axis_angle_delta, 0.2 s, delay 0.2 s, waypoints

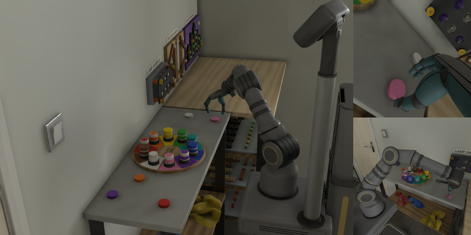R 374 -416 47, 0 0 -100, 100 -8 0, 53, tips 13 6 105, 18 72 105, 3 72 105. Base. Camera -4 1459 952, 26 -86 -44, -96 -27 -4

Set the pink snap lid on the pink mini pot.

position: 0.2 0.1 0.0; rotation: 0.37 -0.30 0.88 0.7; gripper: 5.3; thumb: 0.0 0.0 0.0; index: 0.0 0.1 0.0; middle: 0.0 -0.1 0.0
base: 0.1 -0.1 0.0
